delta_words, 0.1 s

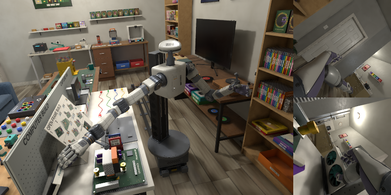R -440 657 665, -66 58 -48, 5 -61 -79, 52, tips 16 20 124, 21 87 125, 4 87 125, -12 83 121, -28 85 109. L 587 538 1145, -73 -17 -66, -68 19 71, 96, tips 15 12 123, 21 -106 124, 4 -106 125, -13 -107 122, -28 -104 102. Base. Camera 740, -3 43 90, 100 8 0

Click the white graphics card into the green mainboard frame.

R left 2 down 3 tipaway 1 cw 1 open 3t499491501i501494500m500496500r500500500l500501500 L left 1 near 1 tipaway 0 B500500500
